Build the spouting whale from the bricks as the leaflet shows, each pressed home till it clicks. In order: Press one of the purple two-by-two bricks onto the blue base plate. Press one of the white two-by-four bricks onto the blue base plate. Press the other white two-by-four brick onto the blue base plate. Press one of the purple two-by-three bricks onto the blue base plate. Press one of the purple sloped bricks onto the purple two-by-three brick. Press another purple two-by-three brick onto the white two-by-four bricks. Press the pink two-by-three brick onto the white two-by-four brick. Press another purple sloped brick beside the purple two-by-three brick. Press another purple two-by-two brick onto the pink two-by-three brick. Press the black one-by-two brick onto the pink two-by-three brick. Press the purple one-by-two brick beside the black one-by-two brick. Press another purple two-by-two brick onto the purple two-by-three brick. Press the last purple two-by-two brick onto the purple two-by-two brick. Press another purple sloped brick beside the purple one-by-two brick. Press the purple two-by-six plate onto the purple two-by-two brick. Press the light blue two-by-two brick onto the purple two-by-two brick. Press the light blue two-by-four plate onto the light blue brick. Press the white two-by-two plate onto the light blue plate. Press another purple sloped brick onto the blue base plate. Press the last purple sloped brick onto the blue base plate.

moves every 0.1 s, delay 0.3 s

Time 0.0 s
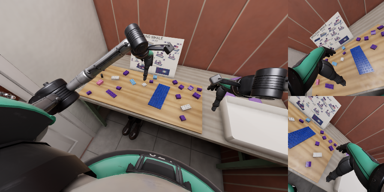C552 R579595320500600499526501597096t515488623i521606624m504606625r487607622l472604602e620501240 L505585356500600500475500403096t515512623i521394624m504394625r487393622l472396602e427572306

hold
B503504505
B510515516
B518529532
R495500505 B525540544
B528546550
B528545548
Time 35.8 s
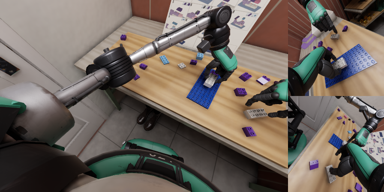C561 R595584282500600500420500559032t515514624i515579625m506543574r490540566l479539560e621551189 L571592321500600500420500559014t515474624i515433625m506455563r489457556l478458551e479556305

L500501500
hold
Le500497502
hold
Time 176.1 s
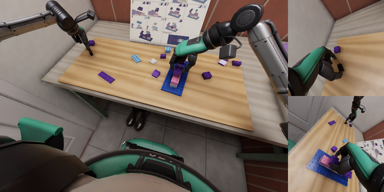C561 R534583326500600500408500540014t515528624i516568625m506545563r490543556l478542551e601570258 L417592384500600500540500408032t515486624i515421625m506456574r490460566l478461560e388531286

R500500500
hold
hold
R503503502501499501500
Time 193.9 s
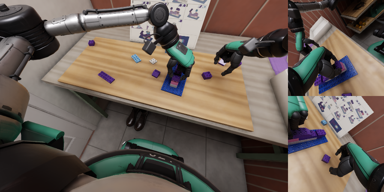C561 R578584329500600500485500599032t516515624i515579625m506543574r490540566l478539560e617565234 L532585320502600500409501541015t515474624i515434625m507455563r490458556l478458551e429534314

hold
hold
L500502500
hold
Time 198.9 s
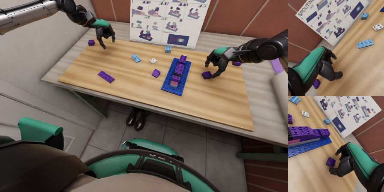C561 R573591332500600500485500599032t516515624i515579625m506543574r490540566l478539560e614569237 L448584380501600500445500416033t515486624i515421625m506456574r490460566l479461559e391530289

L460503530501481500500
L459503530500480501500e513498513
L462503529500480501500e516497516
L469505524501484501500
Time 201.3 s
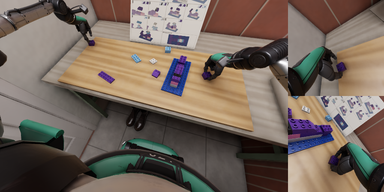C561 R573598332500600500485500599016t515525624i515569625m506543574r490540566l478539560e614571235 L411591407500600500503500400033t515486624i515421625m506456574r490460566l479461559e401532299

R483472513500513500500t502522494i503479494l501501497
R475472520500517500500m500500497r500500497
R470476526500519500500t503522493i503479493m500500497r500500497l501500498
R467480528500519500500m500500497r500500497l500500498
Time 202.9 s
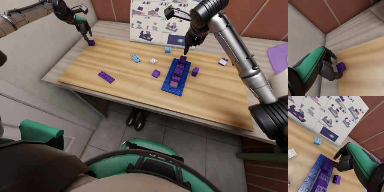C561 R547581354500600500540500592000t515538625i516558626m506543574r490541566l478539560e586568271 L411591407500600500503500400033t515486624i515421625m506456574r490460566l479461559e401533299

R500489499t500482500i500517500
Ri500512500
hold
hold
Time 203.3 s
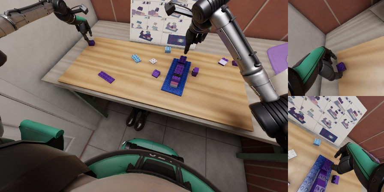C561 R547578354500600500540500592018t515524625i515570626m506544574r490541566l478539560e586567272 L411591407500600500503500400033t515486624i515421625m506456574r490460566l479461559e401533299

hold
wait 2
R504499494499500497500
R508500488497500493500
R512506482495500489500
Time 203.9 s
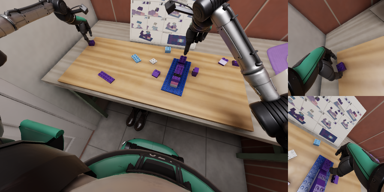C561 R547577354500600500539500592032t515515625i515579626m506544574r490541566l478539560e586567272 L411591407500600500503500400033t515486624i515421625m506456574r490460566l479461559e401533299

R515513478493499485500
R515517477493499483500
R515518478493499484500
R512516482494499487500
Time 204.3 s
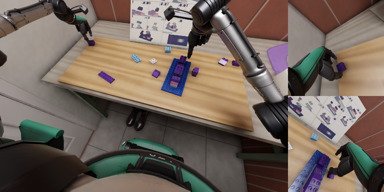C561 R552580347515599494539500592032t515515625i515579626m506544574r490541566l478539560e589567270 L411591407500600500503500400033t515486624i515421625m506456574r490460566l479461559e401533299

R509513487495499489500
R505509492497500493500
R502506496498500497500
R501503498499500499500
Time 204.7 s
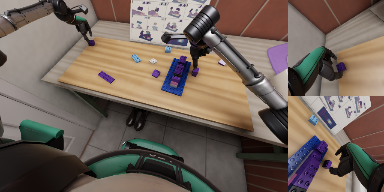C561 R558586339534593486537500593032t515515625i515579626m506544574r490541566l478539560e592567268 L411591407500600500503500400033t515486624i515421625m506456574r490460566l479461559e401533299

hold
R500500500
hold
hold
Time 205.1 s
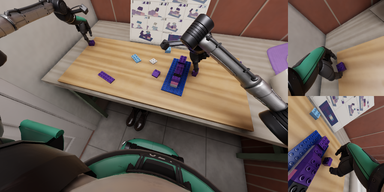C561 R559588338537592485537500593032t515515625i515579626m506544574r490541566l478539560e592568267 L411591407500600500503500400033t515486624i515421625m506456574r490460566l479461559e401533299

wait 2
R500506499
R501512498
R502516498
R501516498501500500500
R501516498
R501515498e503502496
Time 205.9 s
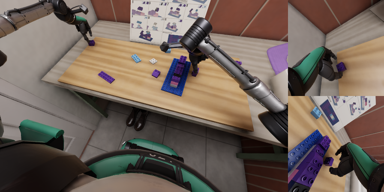C561 R559591338537592485538500593032t515515625i515579626m506544574r490541566l478539560e592569267 L411591407500600500503500400033t515486624i515421625m506456574r490460566l479461559e401533299

R501509499
hold
hold
Rt500504500i500497500
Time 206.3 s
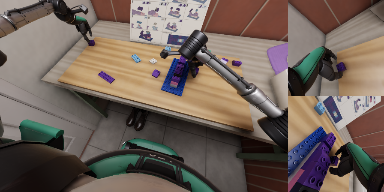C561 R559597337537592485537500593032t515515625i515579626m506544574r490541566l478539560e593571264 L411591407500600500503500400033t515486624i515421625m506456574r490460566l479461559e401532299

Rt500506500i500495500
Ri500495500
Rt500505500i500495500
Rt500504500i500495500
Rt500504500i500495500
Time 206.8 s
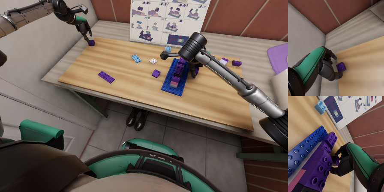C561 R559598337537592486538499593027t515518625i515576626m506544574r490541566l478539560e594571264 L411591407500600500503500400033t515486624i515421625m506456574r490460566l479461559e401533299

Rt500505500i500494500
Rt500505500i500494500
Rt500501500i500498500
Rt500509498i501491498m500500499r500500499l501501499
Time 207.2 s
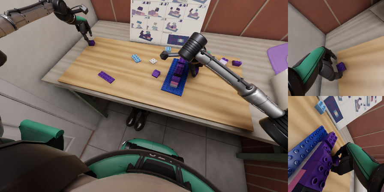C561 R559598337537592486538500593018t515524625i515569626m506543574r490541566l478539560e594571264 L411591407500600500503500400033t515486624i515421625m506456574r490460566l479461559e401532299

Rt501517495i502483494m500500497r500500497l501500497
Rt502522493i503478492l501500497
Rm500500497r500500497l501500497
Rt502523493i504478493m500500497r500500497l501501497
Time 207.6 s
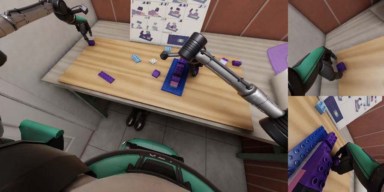C561 R559598337537592486538500593015t515525625i515567626m506543574r490541565l479539559e594571264 L411591407500600500503500400033t515486624i515421625m506456574r490460566l479461559e401532299

Rm500500497
Rm500500497r500500497l500500498
Rm500500497l500500498
Rm500500497r499501497l500500498
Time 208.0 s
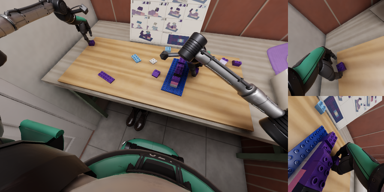C561 R559598337537592486538500593014t515526624i516566625m507544569r490541561l480540555e594571264 L411591407500600500503500400033t515486624i515421625m506456574r490460566l479461559e401532299

R500496500
R500492500m500500497l500501499
R500487500
R500485499500500501500m500501498r500501499l500501499
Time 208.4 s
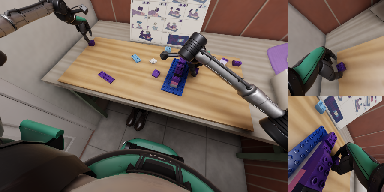C561 R559598337537592485538500593014t515526624i517567625m507544566r490541558l479540553e594571264 L411591407500600500503500400033t515486624i515421625m506456574r490460566l479461559e401532299

R503485499503500507500
R507487498506500514500
R510492497508500518500t503523493r500501499l500501499
R510496497508500519500
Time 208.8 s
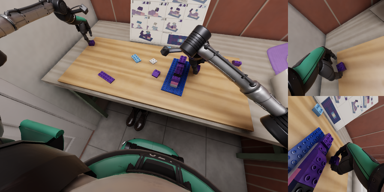C561 R559593337536592486537500593014t515526624i517567625m507544563r490542557l478541552e594569265 L411591407500600500503500400033t515486624i515421625m506456574r490460566l479461559e401532299

R509499497508500519500
R509499497508500519500
R509500497508500519500
R509500497508500519500
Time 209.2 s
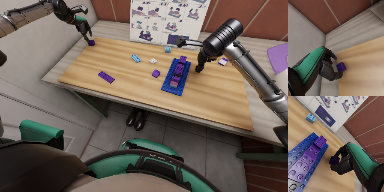C561 R562590337508600498538499593015t515526624i517567625m507545563r490543556l478542551e601573254 L411591407500600500503500400033t515486624i515421625m506456574r490460566l479461559e401533299

R509500497508500519500
R509500497508499518500
R509501498507499518500
R509501498507500519500e509502470
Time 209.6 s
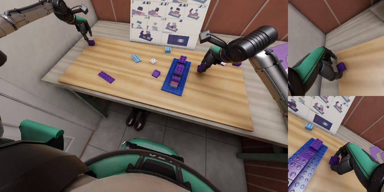C561 R565590336484598507538499592015t515526624i517567625m507545563r490543556l478542551e606575245 L411591407500600500503500400033t515486624i515421625m506456574r490460566l479461559e401532299

R509501497508500519500t504523493
R508503497508500518500
R505509498505500511500
R503516500
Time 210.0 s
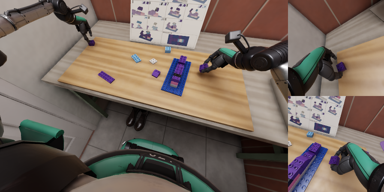C561 R568590336456588518538500593015t516526624i517567625m507545563r490543556l478542551e611577229 L411591407500600500503500400033t515486624i515421625m506456574r490460566l479461559e401532299

R500516501
R499512500
R500508499500500500500
R500505499
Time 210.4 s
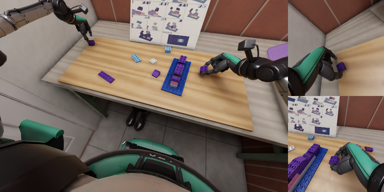C561 R569595336447582522538499593015t517526624i517567625m507545563r490543556l478542551e610579223 L411591407500600500503500400033t515486624i515421625m506456574r490460566l479461559e401532299

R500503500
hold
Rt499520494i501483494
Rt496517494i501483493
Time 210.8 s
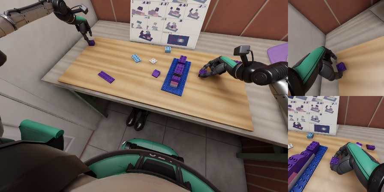C561 R569597335447582522538499593015t517526624i517566625m507545563r490543556l478542551e610580223 L411591407500600500503500400033t515486624i515421625m506456574r490460566l479461559e401532299

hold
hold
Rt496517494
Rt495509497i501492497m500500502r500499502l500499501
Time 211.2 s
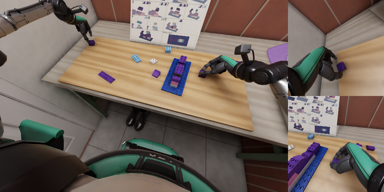C561 R569596336447582523538499593007t521531624i516561624m507545563r490543556l478542551e610580223 L411591407500600500503500400033t515486624i515421625m506456574r490460566l479461559e401533300

Rt494495500i500506500m500499507r500498506l501498505
Rt494484501i499517501l501498508
Rt493482501i499519502m500500508
Rt495485500i499516501r500500502l500499504
Rt499495500i500505500m500500504r500500502l500500502
Ri500499500r500500502
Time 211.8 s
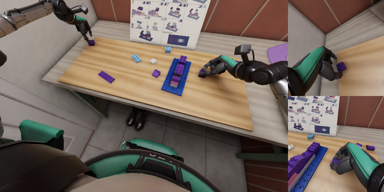C561 R569598335447582522538499593022t517521624i515572625m507544569r490541561l479540557e610580223 L411591407500600500503500400033t515486624i515421625m506456574r490460566l479461559e401532300

Rt501502500r500500502
Rr500500502
hold
hold
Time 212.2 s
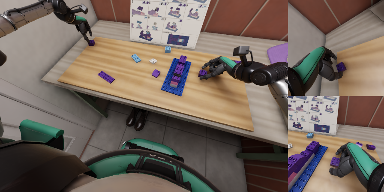C561 R569598335447582522538499593035t514513624i515581625m507544574r490541564l478539560e610580223 L411591407500600500503500400033t515486624i515421625m506456574r490460566l479461559e401532299

R500499500
R501495499
R502490499
R502487499
R501487499
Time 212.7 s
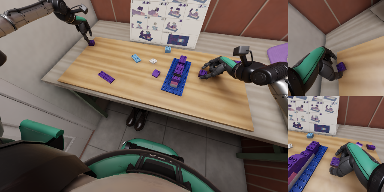C561 R569597335447582522538500593032t515514624i515579625m507544574r490541566l478539560e610579223 L411591407500600500503500400033t515486624i515421625m506456574r490460566l479461559e401532299

R502488499
R502488499
R502488499
R502488499
